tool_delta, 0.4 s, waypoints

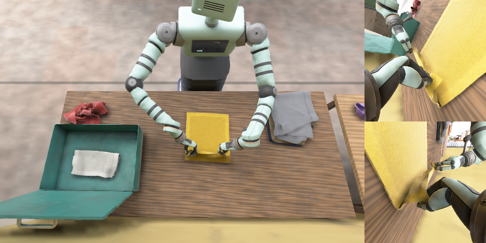R 34 1068 181, -1 72 -70, 100 -2 -3, 0, tips 12 29 105, 17 37 97, 4 38 96. L 215 1070 199, 1 97 -24, 100 -1 0, 0, tips 10 -35 104, 17 -33 102, 4 -44 105. Base. Camera 1135, -1 94 33, 100 1 0

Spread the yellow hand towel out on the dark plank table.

R534500487499505499500t499508498i500495497m499496497 L536502511501509500500t507469481i498514491m500514493 B500500500
